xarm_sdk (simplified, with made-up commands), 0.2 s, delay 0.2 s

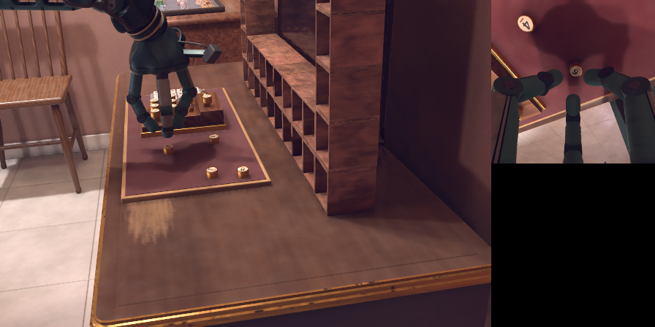R 240 -272 820, 0 1 -100, -94 33 0, 28, tips 0 -22 153, 20 11 152, -19 11 152. Base. Camera -482 -825 1143, 80 45 -41, 47 -88 -5
arm.set_servo_cartesian([240.2, -272.4, 820.2, -180.0, 0.3, -109.2])
arm.set_gripper_position(163)
arm.move_thumb(0.0, -22.4, 152.6)
arm.move_index(19.7, 11.4, 152.3)
arm.move_middle(-19.2, 11.1, 152.3)
base.move(0.0, 0.0, 0.0)

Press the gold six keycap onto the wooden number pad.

arm.set_servo_cartesian([235.5, -274.8, 812.2, -180.2, -0.1, -113.2])
arm.move_thumb(0.0, -22.6, 152.6)
arm.move_index(19.6, 11.7, 152.2)
arm.move_middle(-19.3, 11.0, 152.4)
base.move(-0.2, 0.0, 0.0)
